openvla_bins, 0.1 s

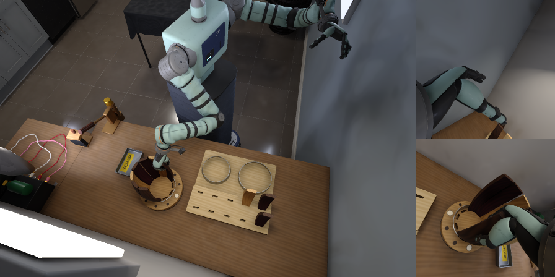R -195 127 996, 16 38 91, -69 70 -17, 9, tips 13 24 104, 18 45 106, 4 45 105. L 389 -290 717, -58 80 -16, -76 -45 47, 81, tips 13 10 103, 18 -89 104, 3 -89 105. Base. Camera 1115, -5 -48 -88

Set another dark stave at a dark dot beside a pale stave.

128 128 128 128 128 128 41 128 127 128 128 129 128 128 129 128 128 128 128 128 128 128 255 128 128 128 128 128 128 128 128 128 128 128 128
